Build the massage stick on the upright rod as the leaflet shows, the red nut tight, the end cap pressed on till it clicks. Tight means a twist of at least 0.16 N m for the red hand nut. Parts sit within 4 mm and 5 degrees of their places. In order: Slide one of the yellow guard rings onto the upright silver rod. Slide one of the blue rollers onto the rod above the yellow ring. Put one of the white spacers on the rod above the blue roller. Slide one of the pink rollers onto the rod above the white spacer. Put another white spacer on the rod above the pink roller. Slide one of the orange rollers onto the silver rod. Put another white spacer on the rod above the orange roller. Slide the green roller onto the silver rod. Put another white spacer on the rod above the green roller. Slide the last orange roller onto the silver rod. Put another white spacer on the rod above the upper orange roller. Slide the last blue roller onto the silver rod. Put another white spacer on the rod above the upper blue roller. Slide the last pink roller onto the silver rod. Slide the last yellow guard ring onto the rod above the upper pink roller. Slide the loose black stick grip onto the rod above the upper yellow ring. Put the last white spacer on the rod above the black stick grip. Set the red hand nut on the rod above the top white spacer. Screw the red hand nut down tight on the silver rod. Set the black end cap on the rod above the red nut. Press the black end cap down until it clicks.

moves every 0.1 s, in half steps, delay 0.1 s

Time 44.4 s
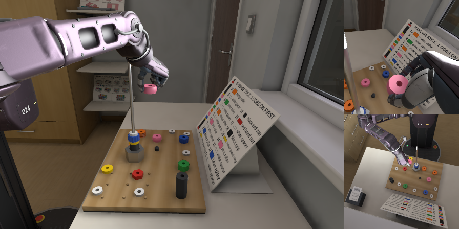C524 R487539392480592533586500552022t513514605i513560605m505538552r491534548l482534544e444510307

R470386511500502500500
R459396510502502501500
R454422509502502501500e480460508
R457450506
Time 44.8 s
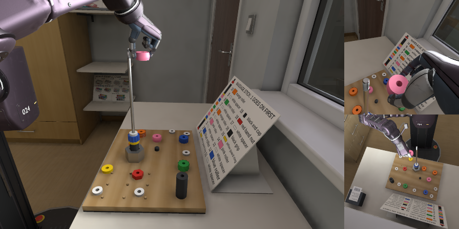C524 R482516394480592533586500550022t513514605i513560605m505538552r491534548l482534544e442501311

R468474504
R483490503
R495498504
hold
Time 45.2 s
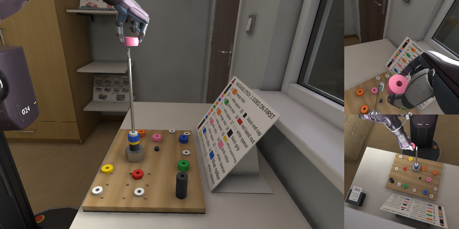C524 R475509394480592534587500550022t513514605i513560605m505538552r491534548l482534544e439496311

hold
R490500517
R481500533
R480506539
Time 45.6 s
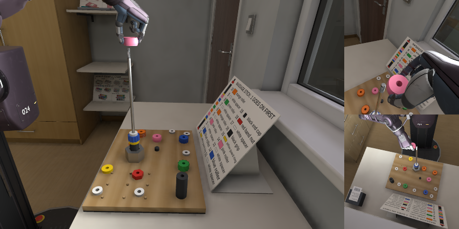C524 R475510396480592534587500550022t513514605i513560605m505538552r491534548l482534544e439496311

R484512530
R490516517
R495520507
R499538502
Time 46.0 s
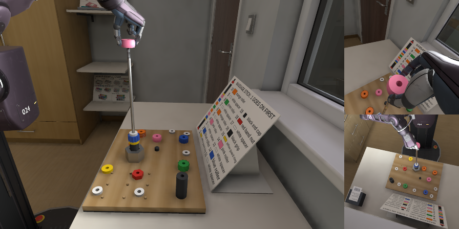C524 R472512401480592534587500550022t513514605i513560605m505538552r491534548l482534544e440495314

R499558502
R499586502e504528481
R499606502
R499618502
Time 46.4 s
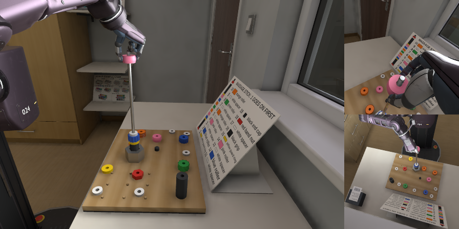C524 R472525401480592534587500550022t513514605i513560605m505538552r491534548l482534544e441499311

R499620502t502513498r500501499l500501499
R497618500e514542490
R497618500
R497618500
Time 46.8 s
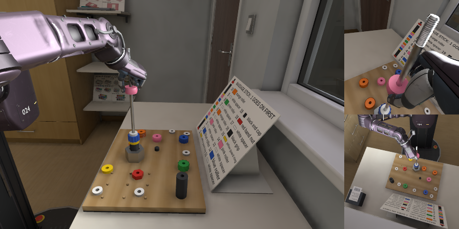C524 R472548401480592534587500550022t513514605i513560605m505538552r492535547l482535543e444508308

R499618502
R499610502r500501500
R499600502e518550505
R498578503
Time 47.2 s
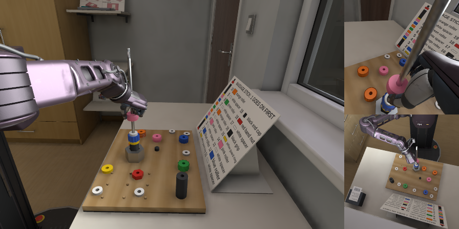C524 R472571401480592534587500550022t514514605i513560605m505538552r492535547l482535543e448518308

R499554502t501510498i501491498
R499530502t500503500i500497500
R497514500t500499500i500501500
Rt500497500i500503500
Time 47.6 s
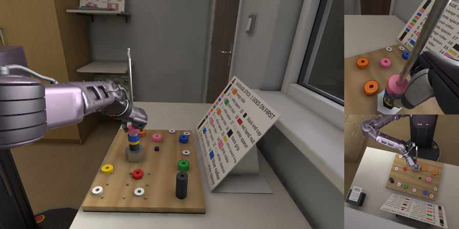C524 R472581401480592534587500550023t514514605i513561605m505538552r492536547l482535543e450525309

Rt500495500i500505500
Rt500493500i500508500m500499504r500498502l500499503
Rt499497500m500498506r500498505
Ri500504500m500499506r500500504l501498505
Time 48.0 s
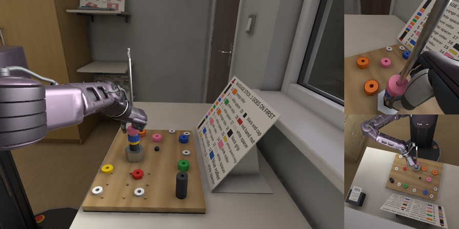C524 R472581401480592534587500550031t513508605i513567606m505537554r492534548l482534544e450525309

R503496495m500500505r500500503l500500503
R511490481t500501500m500500504r500500502l500500503
R519486462500502500500t500502500i500499500m500500504r500499504l500500503
R525486444500506500500t500507500i500494500m500500501r500500502l501499501
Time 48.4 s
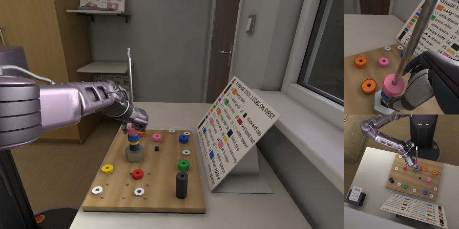C524 R473580398480592534587500550032t513508605i513570605m505536561r492534552l482534548e449525308

R524496429498514499500t500501500i500499500m500500501r500500502l501499501
R517512414498524499500t500505500i500495500e446512442
R510528406498530499500t500499500i500499500m500500501r500500501
R507540407498534499500t500505499i500494499m500501500
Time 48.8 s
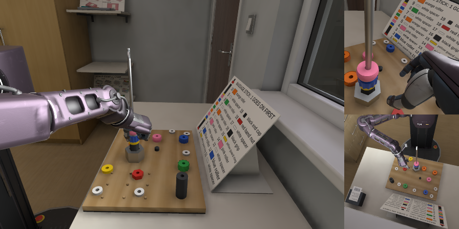C524 R478580384485592536592500540026t513513605i513566606m505536562r492534555l482533550e441525298

R506550411497536500500t500501500i500500499
R509554411499538502500i500501500
R510556414500536500500
R510554424501532498500
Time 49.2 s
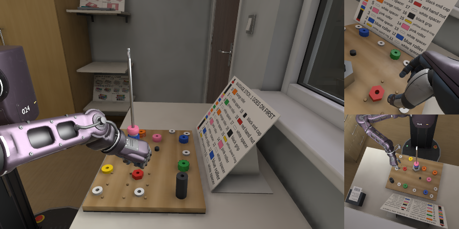C524 R480590365493592538599500516024t513514605i513565605m505537562r492534555l482532550e429532289

R508546444500524500500
R505538465500518500500
R503526485500510500500
R501514496
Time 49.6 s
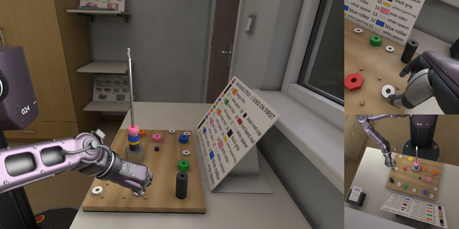C524 R482599355500592539600500501025t513514605i513566605m505537562r492534555l482532550e423537285

hold
hold
R500516510
R500532517t500505499i500495499m500499499r500500499
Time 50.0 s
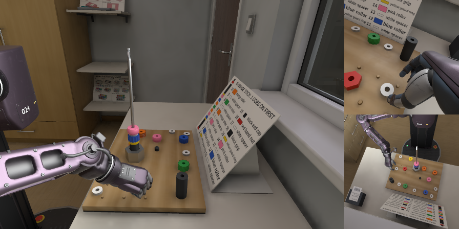C524 R482600355500592539600500500025t513514605i513566605m505537562r492534555l482532550e422537285

R501540520t500502500i500497500m500499500r500500501
R501534516t500505500i500496500r500500499
R499522512i500497500m500500501r500500501
R498510506t500504500i500495500
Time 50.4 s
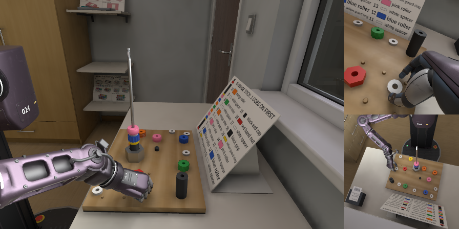C524 R482607358500592539600500500019t513517604i513562605m505536562r492534555l482532550e427540287

Rt500504500i500495500
Rt500504500
R500502503t500504500i500496500
Rt500501500i500499500e503494500
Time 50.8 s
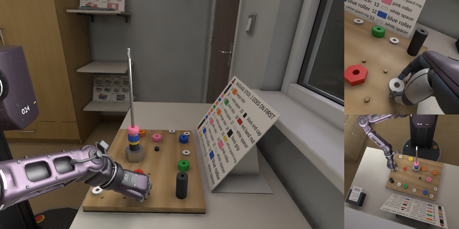C524 R482608358500592539600500500014t513520605i513558605m505536562r492534556l482532550e427540288

Rt500505499i501495499m500500499r500500499
Rt500506498i501494498m500500497r500500497l500500498
Rt500508498
R500496503i500495499m500500497
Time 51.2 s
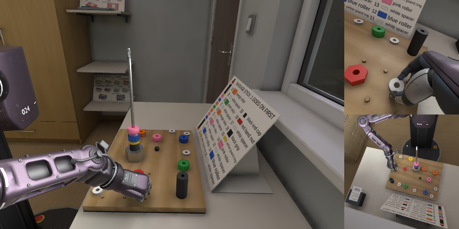C524 R482608358500592539600500500013t513520604i513556605m505536561r492534554l482533549e428540288

R500480503m500500497r500500498l501500498
R500458507500498500500t500505499i500496499r500500498
R497432515500494500500l500501499
R496412527498488499500r500501499
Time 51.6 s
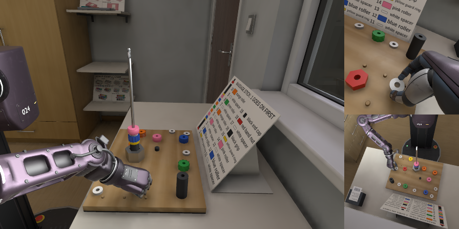C524 R482603359500592539600500501012t513522604i513557605m506536557r492533552l483533547e427538287

R495398535498484499500
R494394540497482500500t501505499e505458503
R494390540497482500500e510452510
R494392540497482500500
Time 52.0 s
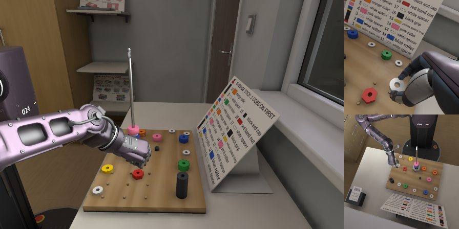C524 R481583365496593538599500511012t513521604i513557605m506536557r492534551l482533547e427532287

R492390539500480500500
R492392539500480500500
R492390539502482501500
R493390541502482501500
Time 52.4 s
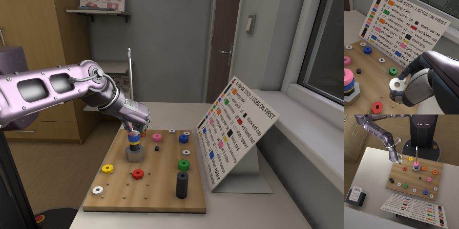C524 R480562372491593536597500524012t513521604i513557605m506536557r492534551l482533547e429523290

R493390541502482501500e514446525
R491392540500482500500e514444529
R492392543500482500500e514444532
R490394545502482501500
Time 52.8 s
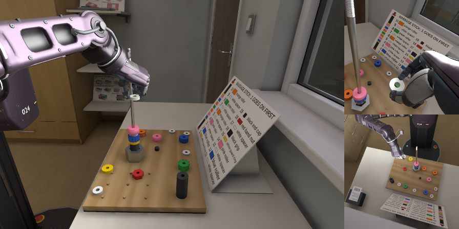C524 R478541380487593535594500535012t513521604i513557605m506536557r492534551l482533547e433513295

R492392546502484501500
R491398547502484501500
R490408549502486501500
R489422546501488498500
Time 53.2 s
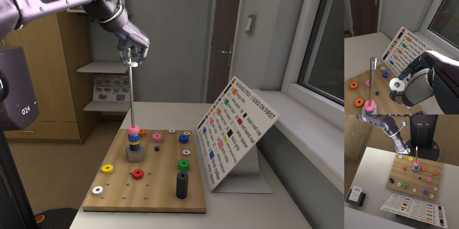C524 R476520389482592534589501545012t513521604i513557605m506536557r492534551l482533547e436503303

R492446539501492498500e507466535
R494468530
R496486517
hold
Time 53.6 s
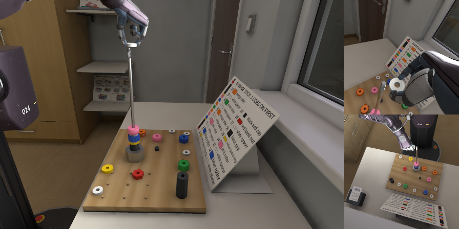C524 R475511395481592534587500550012t513521604i513557605m506536557r492534551l482533547e438496311

hold
R490500517
R481502531
R481508531
R487514518
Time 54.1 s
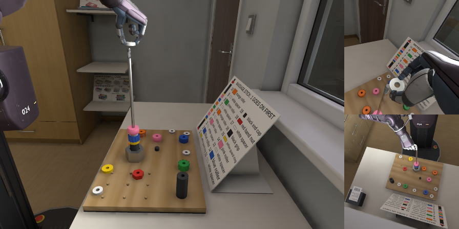C524 R474511398481592534587500550012t513521604i513557605m506536557r492534551l482533547e439495312

R495524507
R499534502
R499560502
R499586502e505530482
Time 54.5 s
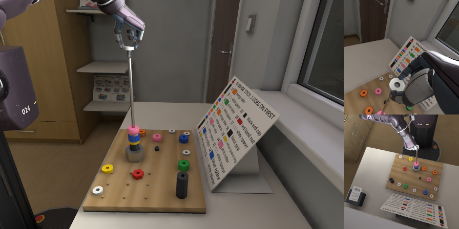C524 R472515400481592534587500550012t513521604i513557605m506536557r492534551l482533547e440496312

R499606502e508536481
R499616502e512540484
R499620502e515544486
R499622502e517546490
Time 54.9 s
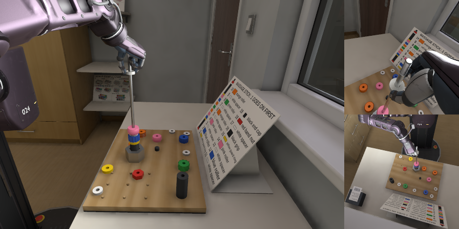C524 R472534400481592534587500549012t513521604i513557605m506536557r492534551l482533547e441502309

R499620502e519548494
R497618500e521552498
R497614500e522556501
R499604502e519550501
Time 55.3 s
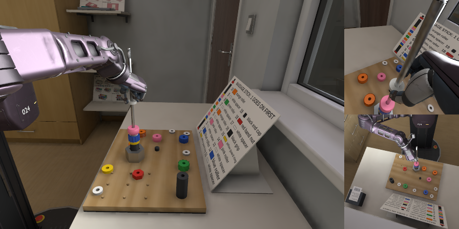C524 R472558400481592534587500550012t513521604i513557605m506536557r492534551l482533547e445512308

R499582502
R498558503t500503500i500496500
R498532503500500500500t500501500i500499500
R499512502t500499500i500501500
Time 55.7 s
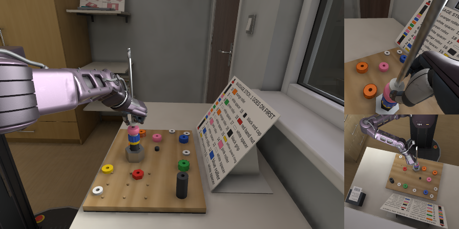C524 R472575400481592534587500550013t513521604i512557605m506536557r492534551l482533547e449520308

Rt500497500i500503500
R500500500t500495500i500505500
hold
R499500502m500500502r500500502l500500501
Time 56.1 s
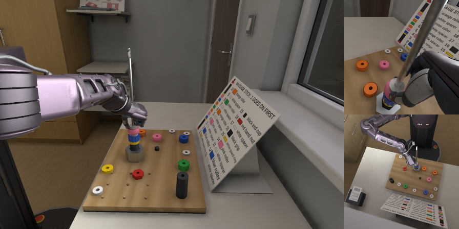C524 R472577400481592534587500550017t513519604i512560605m506536557r492534551l482533547e449522308

Ri500502500m500500504l500499502
R502494494t500499500m500500504r500500503
R509488480m500500503l500499502
R516468467m500500502
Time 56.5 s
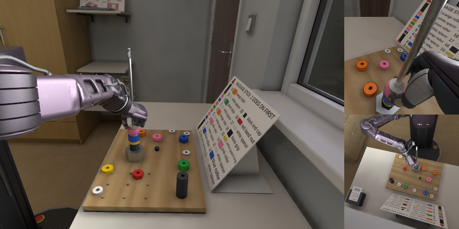C524 R472576400480592534587500550021t513516604i512563605m506536560r492534553l482533548e449522308

R518442464500502500500r500500501
R515416469500504500500t500492500i500508500l500500501
R509396477500506500500r500500501
R502386487500508500500e471452489
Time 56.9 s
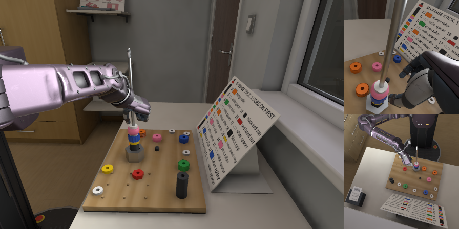C524 R476566393481592535588500548023t513514605i512565605m506536562r492534555l482532549e443518303

R499382492500508500500e475450497
R496382499500508500500e479448505
R493384507500508500500
R488384516500510500500
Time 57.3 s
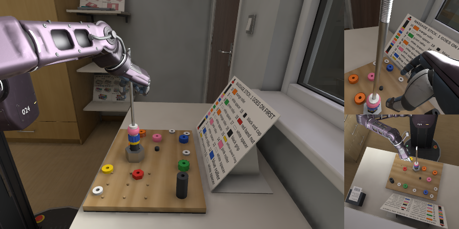C524 R476544391483592536590500544033t512508604i512571605m506536562r492534555l482532550e438508302

R486386527500510500500
R481396541499510502500e494436543
R478410555500510500500
R474434575500512500500
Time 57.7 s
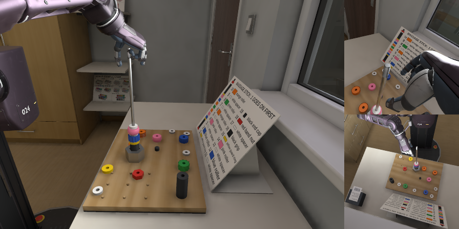C524 R474522395485592537593500538033t513508604i512571605m506536562r492534555l482532550e437497308

R470462591500512500500
R470498601498512499500e507446583
R473534601498512499500e509458585
R478564590498512499500e512472580
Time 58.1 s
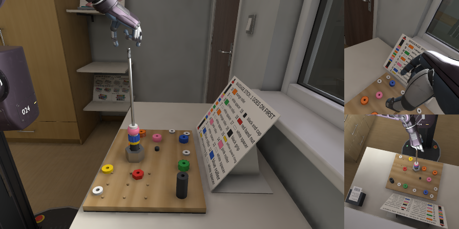C524 R469513411488592537595500530033t513508604i512571605m506536562r492534555l482532550e438485322

R484586574500510500500e521490571
R493600559500510500500e525500565
R499608546500510500500e529510560
R502612536500508500500e532522555
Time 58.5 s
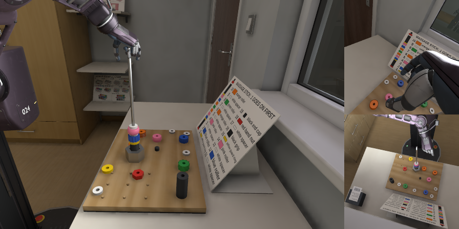C524 R466529427491592537597500523033t513508604i512571605m506536562r492534555l482532550e441482337

R506614526501508498500e539532549
R508616520501508498500e543542547
R508614516502508501500e545552544
R511614512502508501500e546562542
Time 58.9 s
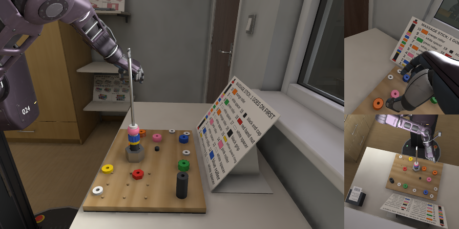C524 R467551432494592538598500517033t513508604i512571605m506536562r492534555l482532550e448488348

R510614510500508500500e546572540
R511616508501506498500e550594530
R513616506501506498500e548612522
R513612506500506500500e545626510
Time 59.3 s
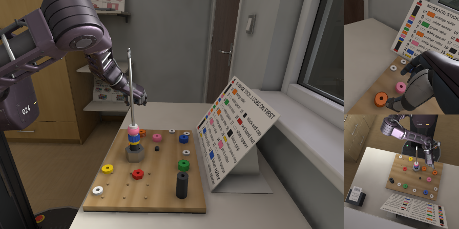C524 R469574434495592538599500513033t513508604i512571605m506536562r492534555l482532550e457502355

R510602507500506500500e534630504
R506584509e522610501
R503562510
R501538508
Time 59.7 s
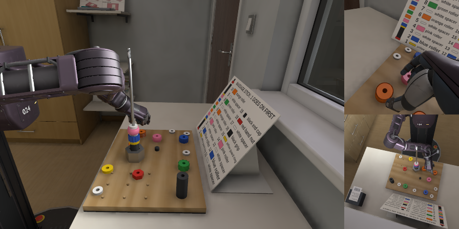C524 R472594436496592539600501509033t513508604i512571605m506536562r492534555l482532550e464525357

hold
R499502502500502500500
hold
hold
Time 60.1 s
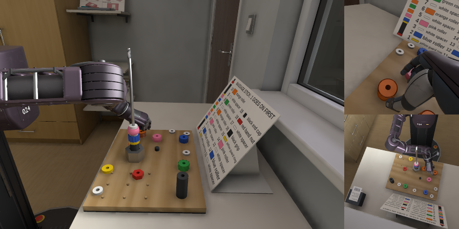C524 R472599436496592539600500509033t513508604i512571605m506536562r492534555l482532550e465530358

R499516509t500502500i500499500
R498534516t500506500i500494500m500500499r500500499l501501499
R498542520t500501500i500499500m499500500r500499500l501500500
R497534518t500505500i500495500e498550513
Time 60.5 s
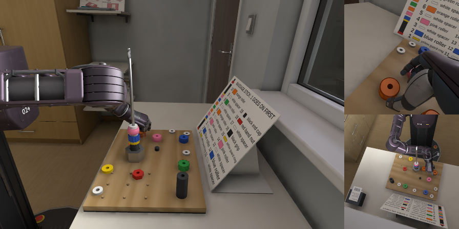C524 R472602438496592539600501508031t513509604i512570605m506536562r492534555l482532550e465533359

R497522510t500504500i500495500m500500501
R498512503
Rt500504500i500495500
R499500502t500504500i500495500
